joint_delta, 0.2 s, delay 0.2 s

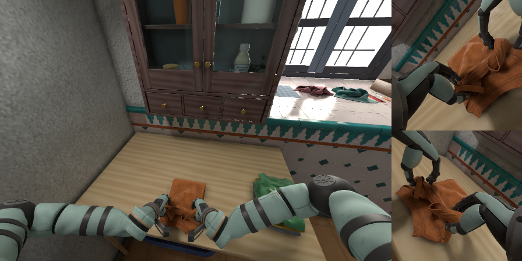R joints 75 22 -108 104 25 -68 142, 375 71 833, 4 28 -96, 93 33 13, 32, tips 13 17 105, 18 62 106, 3 61 105. L joints 34 60 -75 126 20 -80 116, 372 197 833, 13 -3 -99, -99 1 -13, 32, tips 12 -17 104, 18 -62 105, 3 -61 105. Torso joints 312. Base. Head 10 33. Camera 112 17 1457, 79 14 -59, 17 -98 -1

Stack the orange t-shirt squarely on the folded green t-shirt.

R549489505485658545442499t500500500i500499500m500500500 L550526496494640560426499t500499500i500501500m500500500
